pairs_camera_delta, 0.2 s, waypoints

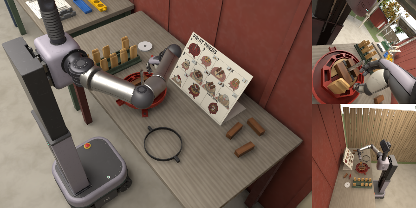R -11 -153 1484, -2 64 77, -79 -48 38, 29, tips 12 18 105, 20 60 106, 6 60 105, -8 34 55. Base. Camera 1245, 0 -64 -77

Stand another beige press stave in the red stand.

position x=-23 y=-56 z=+14 rotation rx=+0.0 ry=+1.6 rz=+1.2 grip=+1 thumb thumb_x=+0 thumb_y=+0 thumb_z=+0 index index_x=+0 index_y=+0 index_z=+0 middle middle_x=+0 middle_y=+0 middle_z=+0 ring ring_x=+0 ring_y=+0 ring_z=+0 | base forward=+0 left=+0 turn_left=+0.0
